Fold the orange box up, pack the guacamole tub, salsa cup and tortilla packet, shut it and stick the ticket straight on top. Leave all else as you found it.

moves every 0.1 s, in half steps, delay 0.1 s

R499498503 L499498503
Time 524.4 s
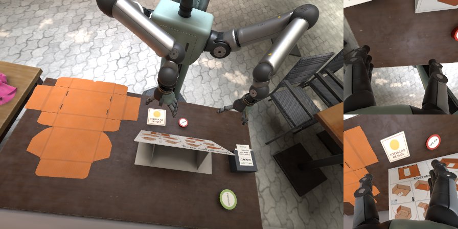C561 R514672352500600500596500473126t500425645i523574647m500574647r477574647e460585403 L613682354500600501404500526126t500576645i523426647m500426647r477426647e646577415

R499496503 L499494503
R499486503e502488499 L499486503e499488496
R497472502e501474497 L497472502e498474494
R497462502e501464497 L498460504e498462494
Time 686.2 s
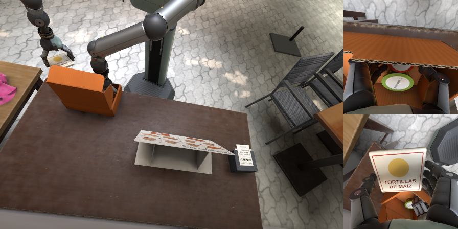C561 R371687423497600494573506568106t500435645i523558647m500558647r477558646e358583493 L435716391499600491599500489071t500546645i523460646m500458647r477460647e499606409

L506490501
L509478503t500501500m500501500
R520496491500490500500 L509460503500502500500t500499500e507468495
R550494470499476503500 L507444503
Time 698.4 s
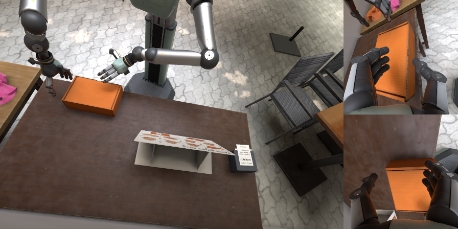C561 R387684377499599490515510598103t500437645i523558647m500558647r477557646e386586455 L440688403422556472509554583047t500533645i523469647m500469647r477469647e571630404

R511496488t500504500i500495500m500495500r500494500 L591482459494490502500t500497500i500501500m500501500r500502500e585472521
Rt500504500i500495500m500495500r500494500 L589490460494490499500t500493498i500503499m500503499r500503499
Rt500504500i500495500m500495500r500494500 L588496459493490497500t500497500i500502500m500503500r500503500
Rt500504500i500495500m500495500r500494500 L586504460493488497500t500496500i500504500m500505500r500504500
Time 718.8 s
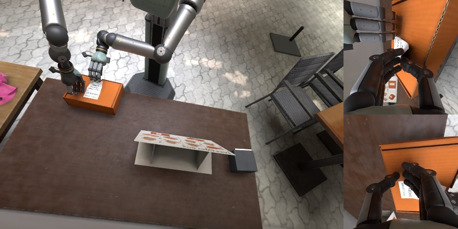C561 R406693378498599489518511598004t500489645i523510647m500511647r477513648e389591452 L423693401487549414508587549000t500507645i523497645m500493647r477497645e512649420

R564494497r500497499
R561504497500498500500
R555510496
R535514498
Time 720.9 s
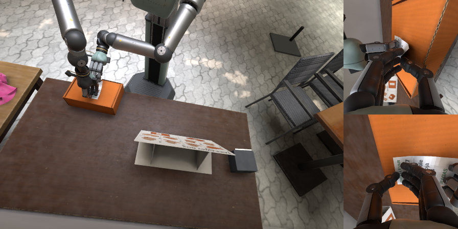C561 R420696377498599490517511598002t500489645i523509646m500509646r477509646e396594448 L423693402487549414508587548000t500508645i523497645m500493647r477497645e512649420

L502494503t500501500
Ri500505502 L503492508t500499500
Rm500504502r500505502 L503492515t500499499i500499500m500499500r500499500
R501514502r500505503 L505492525t500502499i500496500m500496500r500496500
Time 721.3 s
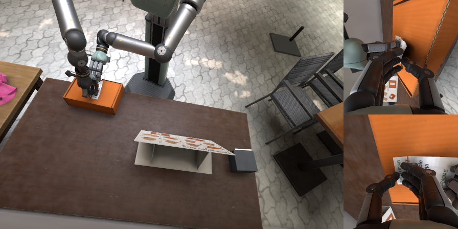C561 R420696377499599490517510598003t500489645i523509646m500509646r477509646e396594448 L423691402487549414508587549001t500511646i523497645m500493647r477496646e512649420

L506494537t500506498i500491501m500492500r500491501
Rm500503502 L507494549t500507497i500489501m500492500r500489501
R501514502i500502502m500502502 L505492560i500491501
Ri500502502m500502502 L507498539t500502499r500495500
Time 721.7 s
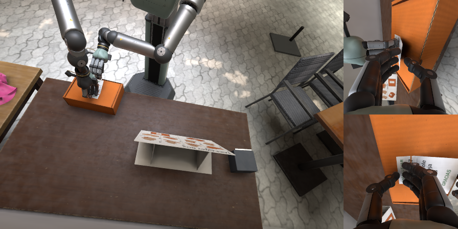C561 R420695377499599490517510598004t500489645i523511647m500511647r477510647e396594448 L424691410487549414508587548015t500518645i523488646m500485647r477487646e511651422

L505500514500500500500
Lt500499501
R501516502 Li500499500
Ri500502501
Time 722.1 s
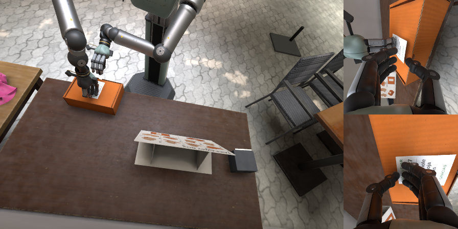C561 R420695377498599490517511598003t500489645i523511647m500510647r477510647e397594448 L425691413487549414508587548018t500519645i523484646m500484647r477484646e511652423

hold
hold
L502502499
Rm500503501
Ri500502501
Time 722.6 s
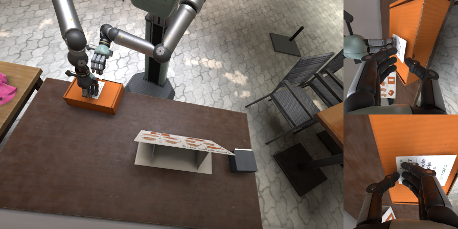C561 R420695377499599490517511598003t500489645i523510647m500510647r477510647e397594448 L425691413487549414508587548017t500518645i523484647m500484647r477484646e511652423

hold
hold
L537488501t500503500i500497500m500496499r500496500
R501514502r500505501 L575476499t500507500i500493500m500493499r500493500
R501504502 L593474487t500510500i500490500m500490500r500490500
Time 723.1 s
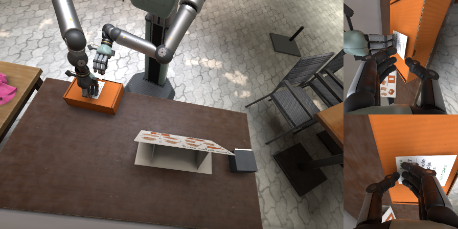C561 R420695377499599490517511598003t500489645i523510647m500510647r477509647e397594448 L432688413487549414508587549022t500521645i523481647m500481646r477481646e518653420

R500494507 L600476472t500509500i500491500m500491500r500491500
R506494530i500501501 L601478467
R510496549m500501500r500501500 L600476470
R506506540i500499499m500499499r500497499 L602474471497500499500m500499500e605486479
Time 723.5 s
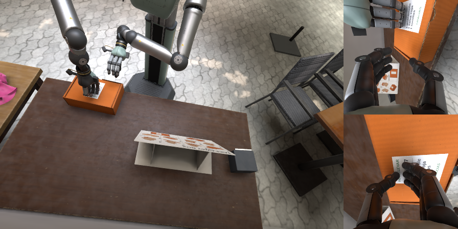C561 R421695382498599490517511598006t500489645i523512648m500512648r477514648e392593450 L454684406486550414508587549039t500529645i523472647m500472646r477472646e540652413

R501516516i500498499m500498499 L600476470
R502516503 L603480466
R500512500r500499500 L594482467t500502500i500498500m500498500r500498500
R500502500r500499501 L556488479t500503500
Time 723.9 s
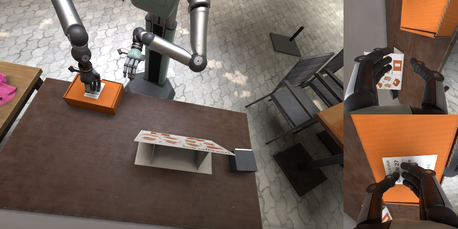C561 R421696384498599489517511598002t500489645i523509646m500509646r477510646e391593451 L476679399486549414508587548040t500530645i523472647m500472646r477472646e563646410

R501492504i500502501 L517494493t500502500
R505490528 Lt500504500i500496500m500496500r500496500
R505494550 Lt500502500i500498500m500498500r500498500
R506506540 Lt500504500i500496500m500496500r500496500
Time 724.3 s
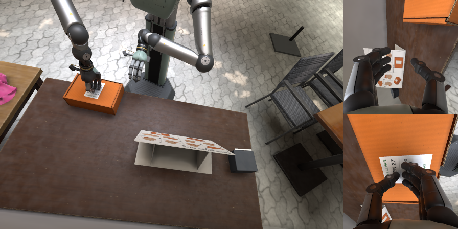C561 R422695389498599490517511598003t500489645i523510647m500510647r477510647e387592454 L478678398486549414508587549047t500533645i523469647m500469646r477468646e566645410

R504516517 Lt500502500i500499500m500499500r500499500
R501516502 Lt500505500i500496500m500496500r500496500
Rr500501500 Lt500506500i500494500m500494500r500494500
Rr500502501 Lt500505500i500495500
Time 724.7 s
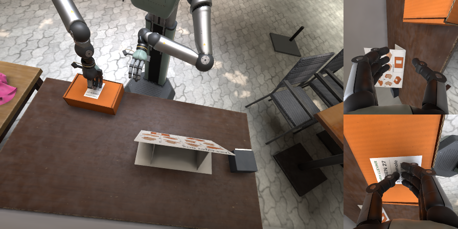C561 R423696391498599489517511598003t500489645i523509646m500509646r477508646e386593454 L478678399486549414508587548055t500537645i523465647m500465646r477465646e565645410

Lm500497500
hold
R500510500m500502501r500503501 L500500500t500502500i500498500m500499500
R500500500 Lt500503500i500497500m500497500r500497500
R501490504i500502501 Lt500502500i500498500m500498500r500499500
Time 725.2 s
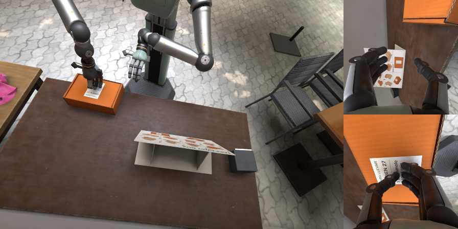C561 R423696391498599490517510598003t500489645i523510646m500510646r477509646e386593454 L478678398486549414508587548062t500541645i523461647m500461646r477461646e565645410

R505488528m500502501r500503501 Lt500504500i500496500m500495500r500496500
R510494549i500501500m500500501r500500501 Lt500502500i500499500m500498500r500499500
R507508539i500499500m500499500r500499500 Lt500505500i500496500m500496500r500495500
R501518516i500499500e502504499 Lt500502500i500498500m500499500r500498500
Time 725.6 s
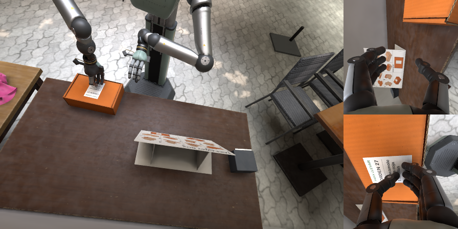C561 R424696398498599489517511598004t500489645i523511647m500511647r477511647e383592457 L478678398486549414508587548068t500544645i523458647m500458646r477458646e566645410

R499514503e508502494 Lt500504500i500495500m500496500r500495500
Re505508494 Lt500506500i500494500m500494500r500494500e499496498
R499510498
Rm500501501
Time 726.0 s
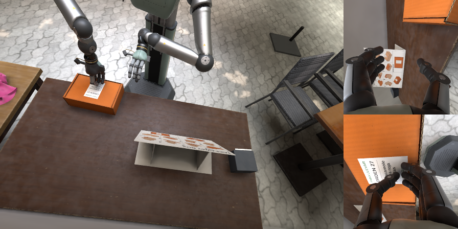C561 R424696398498599490517510598003t500489645i523509646m500509646r477510646e383592457 L478678398487549414508587548079t500549645i523452647m500452646r477452646e565645410

Rm500501501
Ri500501501m500502501r500501501
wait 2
R498498501 Lt500503500i500497500m500497500r500498500
R498480504t500498500i500504501m500504501r500503501 Lt500506500i500494500m500494500r500494500
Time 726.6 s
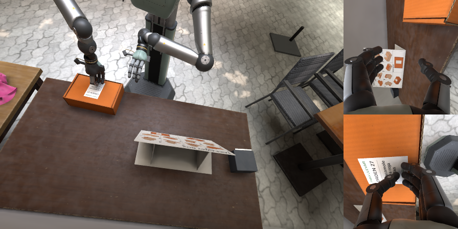C561 R424696398498599490517510598003t500489645i523510647m500510647r477510647e383592457 L478678398486549414508587548082t500551645i523451647m500451646r477451646e565645410

R491450504t500494500i500507500m500507500r500507501 Lt500509500i500491500m500491500r500491500
R477428506t500491500i500509500m500508500r500509500 Lt500510500i500490500m500490500r500490500
R448436509t500489501i500510500m500510500r500510500
R426460512t500488500i500510500m500511500r500511499
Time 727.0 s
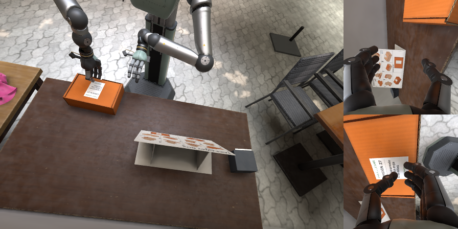C561 R418684399498599489517511598019t500481645i523519647m500518647r477518647e378585462 L478678398486549414508587548102t500560645i523440647m500440647r477440646e565645410

R413476511t500488500i500511500m500511500r500511500 Lm500499500
R408482510t500488500i500511500m500511500r500511500
R409484512t500488500i500512500m500511500r500511500e470490538
R411482512t500490500i500509500m500509500r500510500e477486533
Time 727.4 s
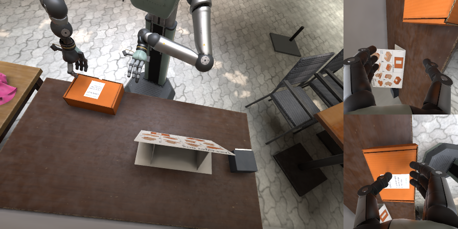C561 R398680402499599490517511598046t500468645i523532647m500532647r477531647e370582472 L478678398487549414508587548105t500562645i523439647m500439647r477439646e565645410

R411480512
R417484514r500503500
R448490509
R485496503
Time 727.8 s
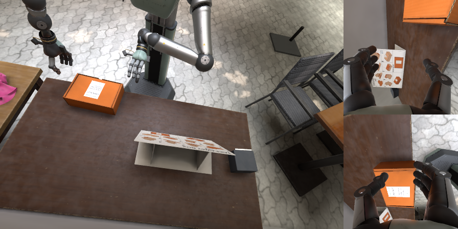C561 R381677404499599489517511598057t500462645i523537647m500537647r477537647e365581479 L478678398487549414508587548105t500562645i523439647m500439647r477439646e565645410

Rt500499500
hold
hold
R501498502
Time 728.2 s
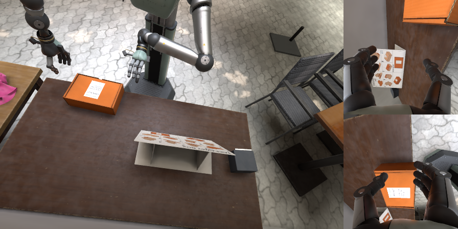C561 R382677403498599489517511598058t500461645i523537647m500537647r477537647e365581479 L478678398487549414508587548105t500562645i523439647m500439647r477439646e565645410

L501498504
hold
hold
hold
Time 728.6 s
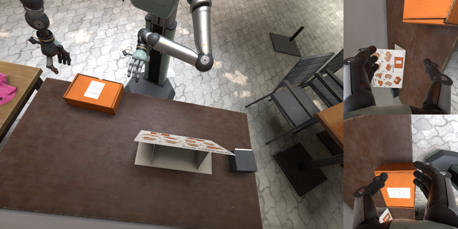C561 R381677403498599489517511598058t500461645i523537647m500537647r477537647e365581479 L478678399487549414508587548105t500562645i523439647m500439647r477439646e565645410

hold
hold
hold
hold
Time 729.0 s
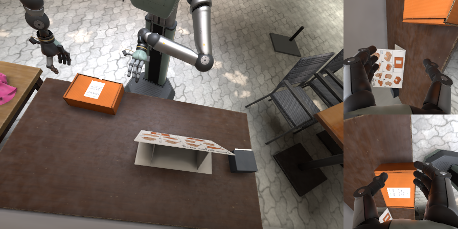C561 R381677403498599489517511598058t500461645i523537647m500537647r477537647e365581479 L478678399487549414508587548105t500562645i523439647m500439647r477439646e565645410

hold
hold
hold
hold
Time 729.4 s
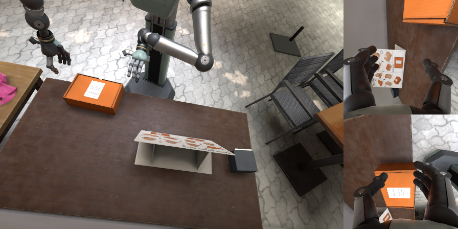C561 R381677403498599489517511598058t500461645i523537647m500537647r477537647e365581479 L478678399487549414508587548105t500562645i523439647m500439647r477439646e565645410

done
